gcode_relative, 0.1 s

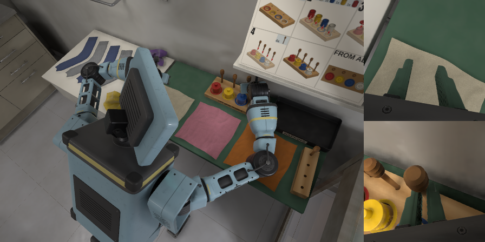R 751 -219 894, 61 41 -68, 56 -83 0, 9. L 565 184 898, 42 9 -90, 21 -98 0, 34. Base. Camera 22 -441 1813, 35 38 -85, 54 -83 -15

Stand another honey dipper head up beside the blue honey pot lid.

T1 G91 G1 X0.0 Y0.0 Z0.0 A0.0 B0.0 C0.0 S5.3
